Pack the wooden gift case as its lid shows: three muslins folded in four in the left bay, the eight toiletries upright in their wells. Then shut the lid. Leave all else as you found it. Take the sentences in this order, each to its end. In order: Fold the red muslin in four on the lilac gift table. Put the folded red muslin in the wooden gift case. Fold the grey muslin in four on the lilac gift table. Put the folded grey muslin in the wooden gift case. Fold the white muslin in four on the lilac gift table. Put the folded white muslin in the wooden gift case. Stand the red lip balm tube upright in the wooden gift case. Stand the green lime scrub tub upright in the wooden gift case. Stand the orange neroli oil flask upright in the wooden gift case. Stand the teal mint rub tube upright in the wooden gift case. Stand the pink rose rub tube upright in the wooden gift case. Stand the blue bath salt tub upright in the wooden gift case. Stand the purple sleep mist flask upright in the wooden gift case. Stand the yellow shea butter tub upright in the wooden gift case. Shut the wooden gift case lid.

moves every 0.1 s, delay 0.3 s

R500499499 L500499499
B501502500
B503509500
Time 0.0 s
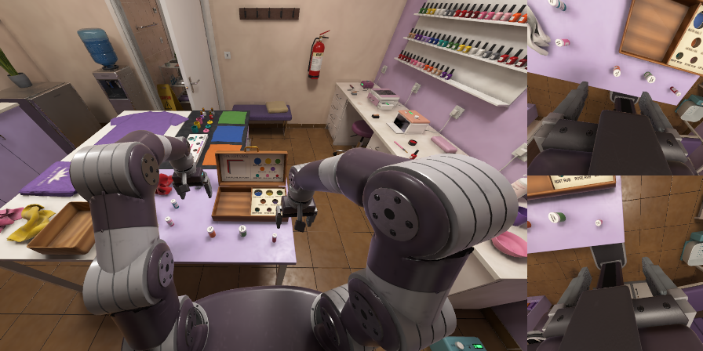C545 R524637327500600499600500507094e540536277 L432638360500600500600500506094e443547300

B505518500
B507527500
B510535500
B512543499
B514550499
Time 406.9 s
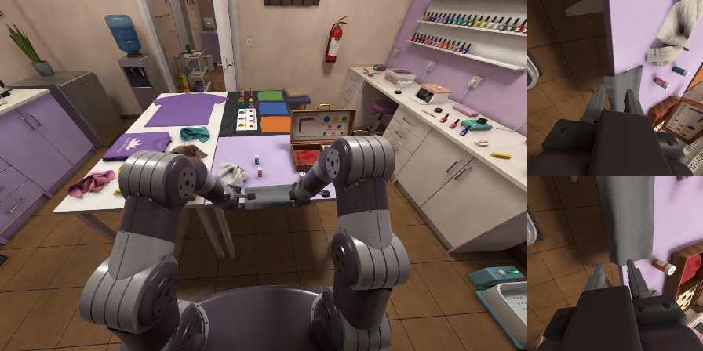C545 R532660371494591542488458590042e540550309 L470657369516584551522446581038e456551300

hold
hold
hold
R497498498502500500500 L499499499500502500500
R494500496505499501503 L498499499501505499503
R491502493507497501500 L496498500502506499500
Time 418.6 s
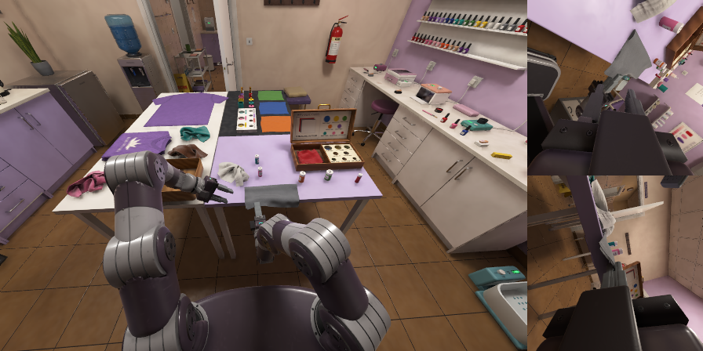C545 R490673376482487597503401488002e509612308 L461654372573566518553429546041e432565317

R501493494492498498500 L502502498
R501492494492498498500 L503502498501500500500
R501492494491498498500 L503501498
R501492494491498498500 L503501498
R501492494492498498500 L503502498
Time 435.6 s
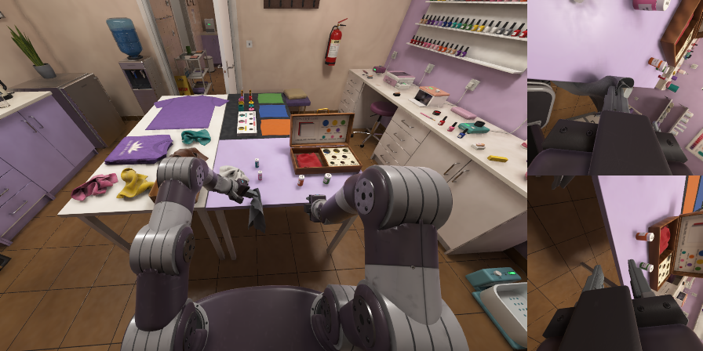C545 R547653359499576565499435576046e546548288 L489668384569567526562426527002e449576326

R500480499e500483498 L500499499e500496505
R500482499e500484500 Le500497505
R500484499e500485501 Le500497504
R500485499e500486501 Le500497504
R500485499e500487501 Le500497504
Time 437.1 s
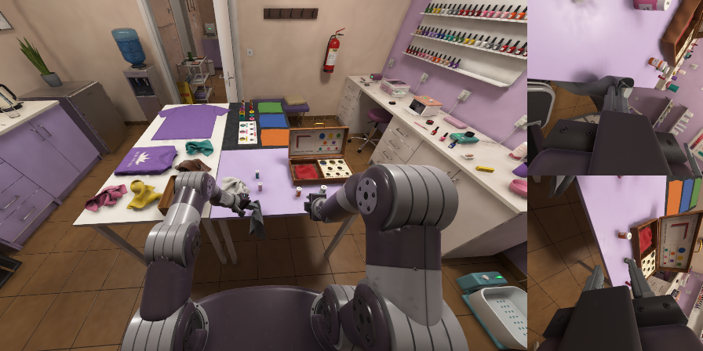C545 R547651359499576565499435576046e546547287 L489693384569567526562426527002e449595333

R500491499e500492500 Le499498501
R500492499e500493501 Le499499501
R500492499e500493501 Le499499501
R500492499e500493500 Le499499501
R500492499e500493500 Le499499501
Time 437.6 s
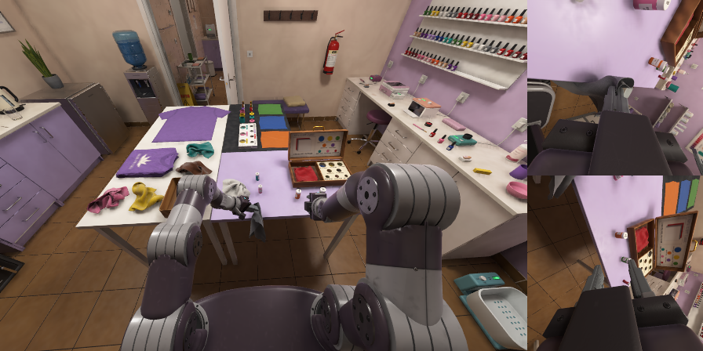C545 R547651359499576565499435576046e546546287 L489697384569567526562426527002e449599333

R499493498e500493501 Le499499500
R499493498e500493501 Le499499500
R500493499e500494501 L499498499e499499500
R500493500e500495500 Le499499500
R500495499e500496500 L500499499e500500500
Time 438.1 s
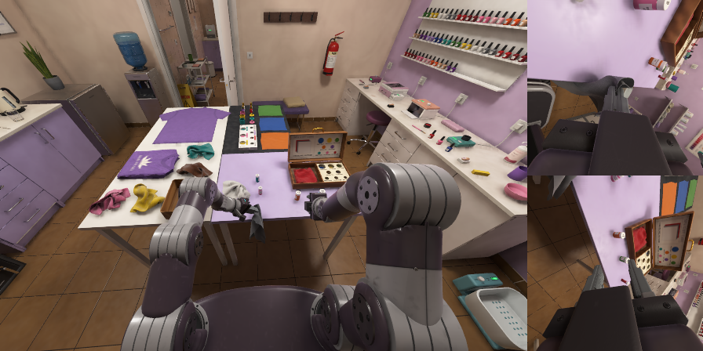C545 R547651359499576565499435576046e546547288 L489701384569567526562426527002e449602334

R500496499e500497501 Le500500501
R500495499e500496501 Le500500501
R500495499e500496501 Le500499500
R500496499e500497501 Le500500500
Re500498501 Le500500500
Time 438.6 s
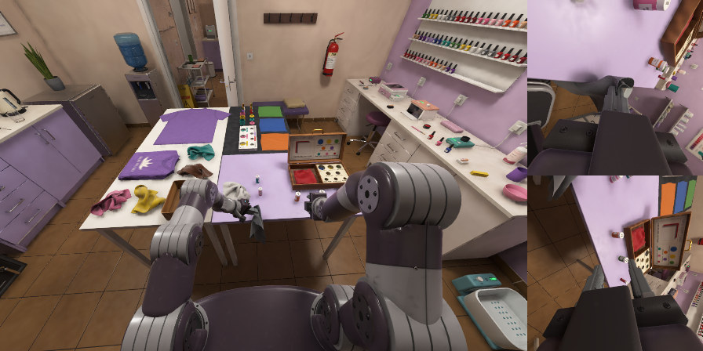C545 R547651359499576565499435576046e546546288 L489703384569567526562426527002e449604334

Re500499502 Le499500500
hold
Re500499501 Le500500500
hold
hold
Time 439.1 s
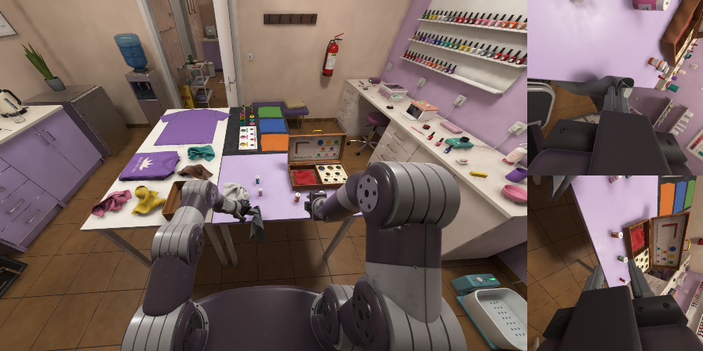C545 R547651359499576565499435576046e546547288 L489704384569567526562426527002e449606334

R500499499500501500500 L500499497501500502500
L499498496502500504500
R500499498500501501500e500497504 L499498494503501507500e502495498
R501499497e501498503 L499498493503501509500e509486497
R502499497500501501500 L499498493504500511500
R502499497500502501500 L499497492504500511500
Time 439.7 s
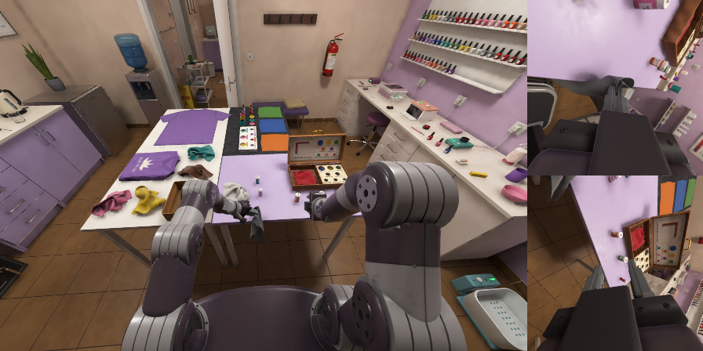C545 R547651359499576565500435576046e546546289 L489704383566570527565428526002e451603333

R502498497 L499497492504501511500
R502498497500501501500 L499497492504501511500
R502499496500501501500 L498497492504501511500
R502499496500502501500 L498496493504501511500
R503498496 L498496493504500511500
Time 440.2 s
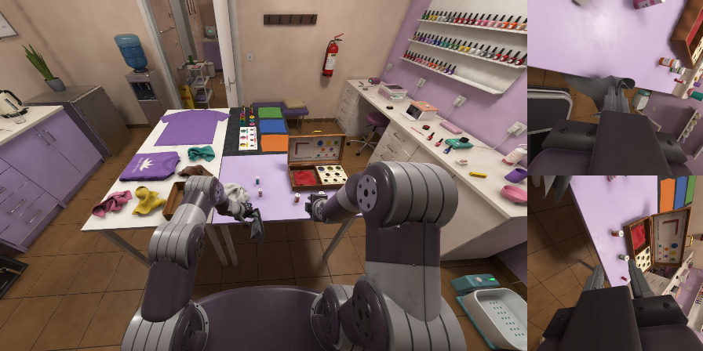C545 R548652358499576564503436576046e546547288 L488704379550580533579442520002e457595331

R503498496500501501500 L498496493504500511500
R503499496500501501500 L498496493503501511500
R503499496500502501500 L498496493502501511500
R503498496500503501500 L497496492501501511500
R504498495500503502500 L496495491499502511500
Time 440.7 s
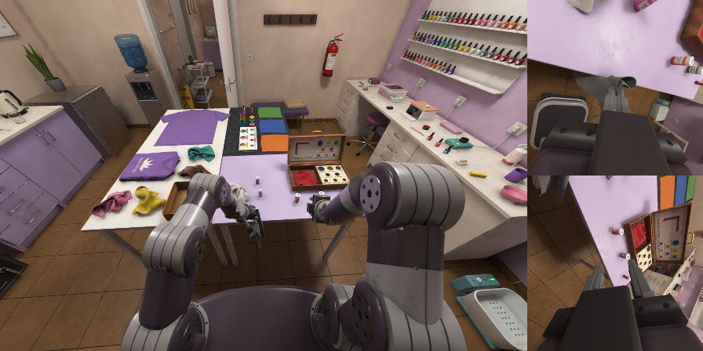C545 R550652357500577564506436576046e547546287 L487703376535586538589457516002e463590325

R505498494499503502500 L495495491498502512500
R505498494499503502500 L495495491498501512500
R506498494500503502500 L495493492498501511500
R506498493500503502500 L495492494498501510500
R505499494500503502500 L495490495497502508500
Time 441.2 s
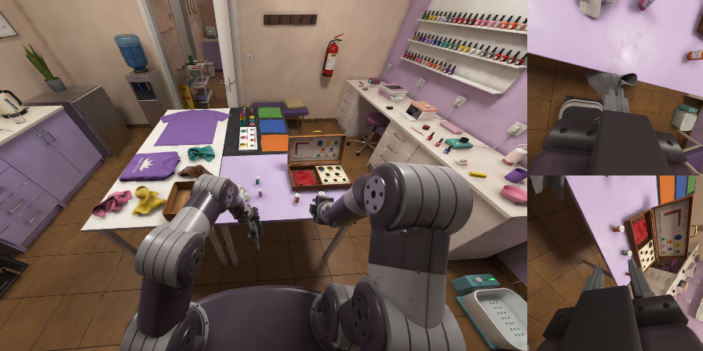C545 R552651355501577564512437577046e548545286 L486701372516592537597477513002e468586319

R504498495500503502500 L496486496496502505500
R504498495499503502500 L496480497495502503500
R504498494499503502500 L495475496494502502500
R505499494500503502500 L495471495494502501500
R505498494500503502500e503496505 L497468495494502501500e497486496
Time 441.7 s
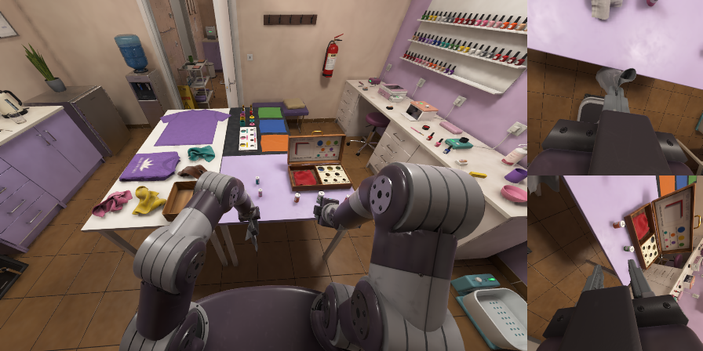C545 R555651352501578563520438576046e549544284 L483693370504595530599493510002e471578321

R504498494500503502500 L498466496494502501500e494480485
R504498495500503501500 L498465497495502501500e493481485
R504498495500503501500 L498467497495501501500e494484488
R504498495500502502500 L499468498495501501500e496485489
R504499495500502502500 L499469499496501501500e496487490
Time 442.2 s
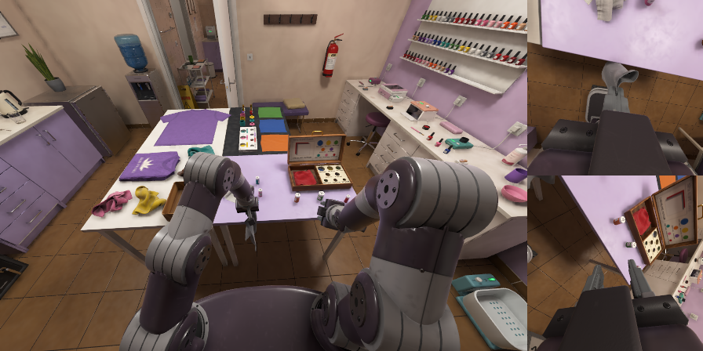C545 R558649349502578563526439575046e550542284 L482675368502598519600496507002e468564316

R504499495499503501500 L499471499497500501500e496488490
R504498495499503501500 L499471498498500501500e497489490
R503498495500502502500 L500471498498500501500e496489490
R503499495500502502500 L500471498497500501500e498491491
R503499496500502501500 L500471498497500501500e497491492
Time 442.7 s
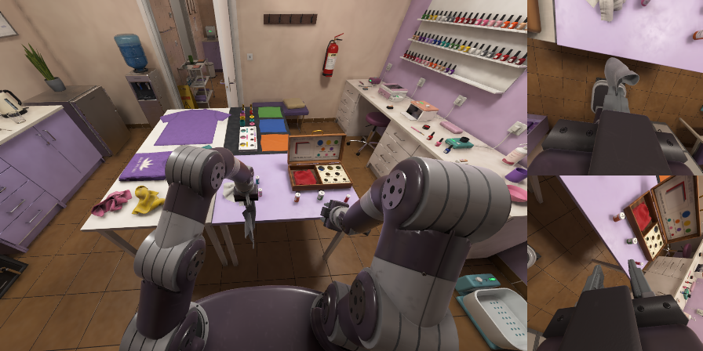C545 R561649347503579562532441574046e550541282 L481659367501599513600498506002e466556310

R503498496500502501500 L499473498
R503498496500502501500 L499475499498500500500
R502499497500502501500 L499482498
R501499498 L500488499
hold
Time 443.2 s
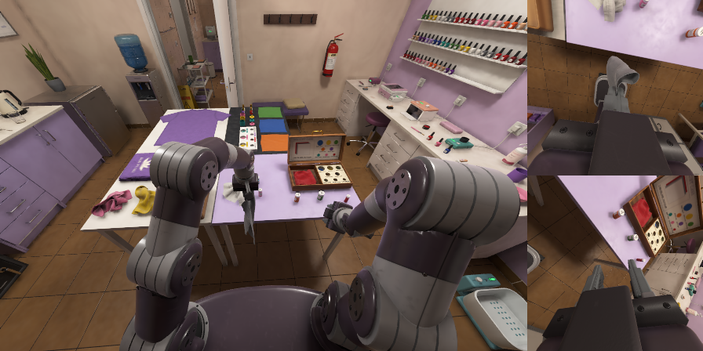C545 R563649345503579562536442573046e551541282 L481644366500600508600500506002e465551305

hold
L499500498499500501500
L499499498
L499499499500500500500
hold
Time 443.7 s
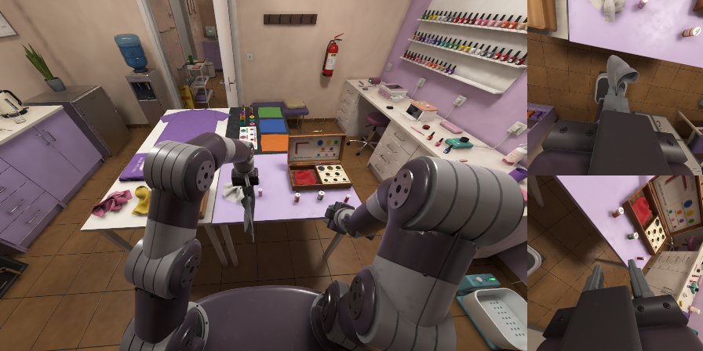C545 R563649345503579562537442572046e551541282 L482642366500600507600500506002e465550304

hold
hold
hold
hold
hold
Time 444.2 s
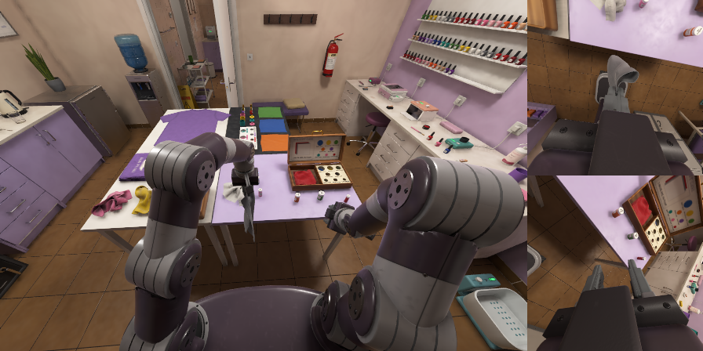C545 R563649345503579562537442572046e551541282 L482642366499600507600500506002e465550304

hold
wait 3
L497498499501500500500
L492496500502500500500
L486493501503500500500
L482491502504500500500
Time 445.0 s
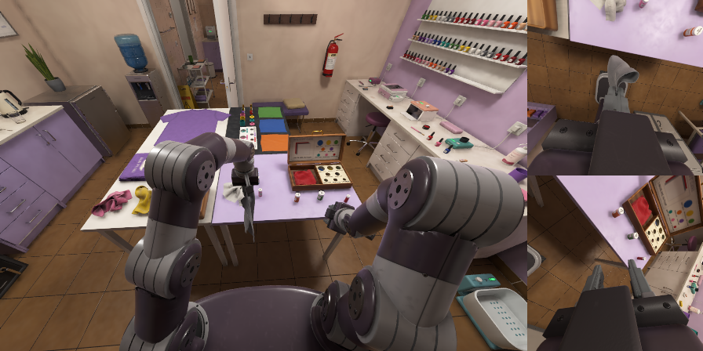C545 R563649345503579562537442572046e551541282 L481641366499600508600500506002e464550304

L479490502505500500500
L478490502505500500500
L479490502505500501500
L480491502505499501500
L485493501504499500500
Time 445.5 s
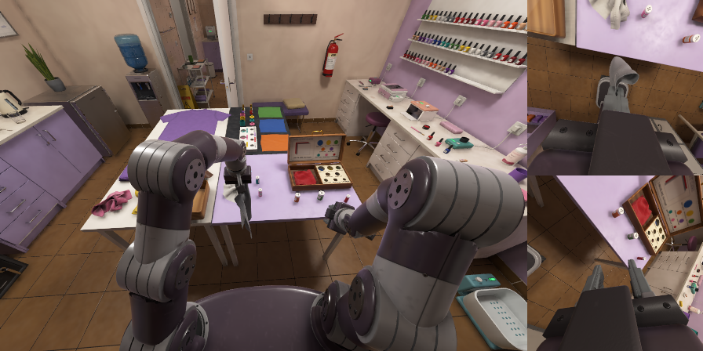C545 R563649345503579562537442572046e551541282 L473638368500599514600499506002e459546300

L491495501502500500500
L495497500
hold
hold
hold
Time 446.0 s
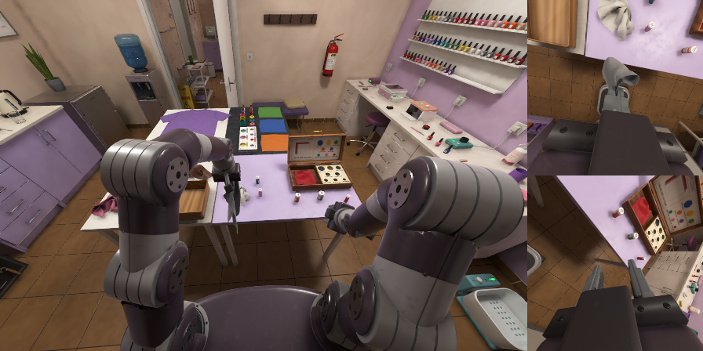C545 R563649345503579562537442572046e552541282 L465634369499598521600500507002e456544297

B501499500
B505496500
B511490500
B518484500
B524478500
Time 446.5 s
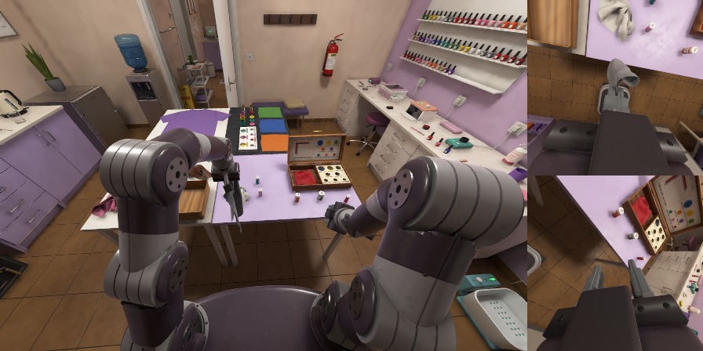C545 R563649345503579562537442572046e552541283 L465634369499598520600500507002e457544298

B530473500
B535469500
B539465500
B543461500
B546458500
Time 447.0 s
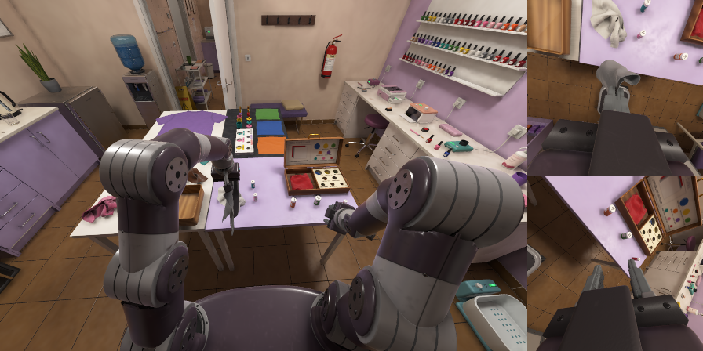C545 R563649345503579562537442572046e554541285 L465634369499598521600500507002e458544300

B548456500
B550455500
B551454500
B551454500
B550455500
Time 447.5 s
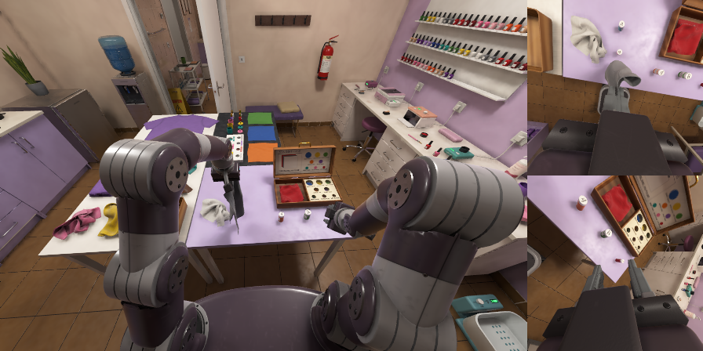C545 R563649345503579562537442572046e554541285 L465634369499598520600500507002e459544301

B549457500
L499499498501500500500 B546459500
B542462500
B538465500
B533470500
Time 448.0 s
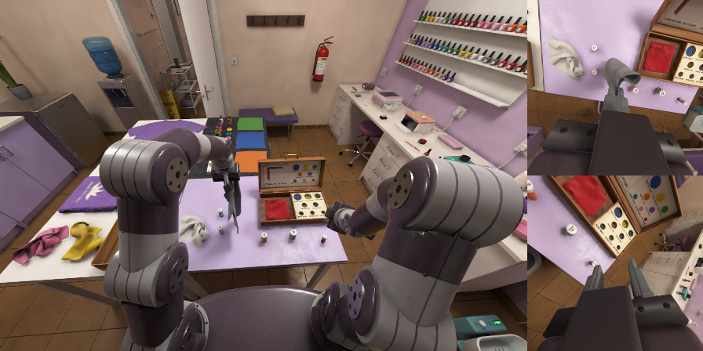C545 R563649345503579562537442572046e553541284 L465634369499598521600500507002e458544299

B528475500
B522480500
B516485500
B510491500
hold
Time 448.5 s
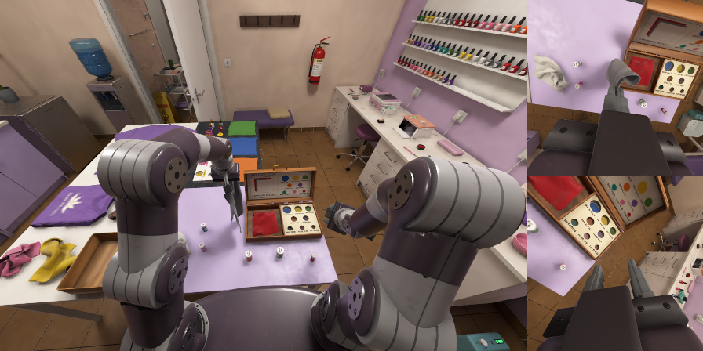C545 R563649345503579562537442573046e551541281 L464634369499598521600500507002e456544296

hold
hold
hold
hold
hold
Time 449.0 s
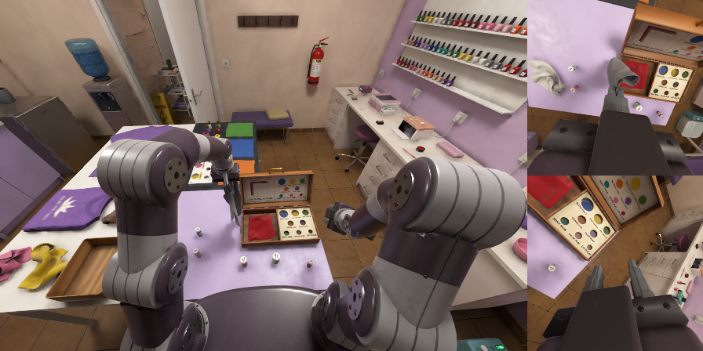C545 R563649345503579562537442572046e551541282 L465634369499598521600500507002e456544297

L499505500
L498512499
L497521500
L496527502
L497528503
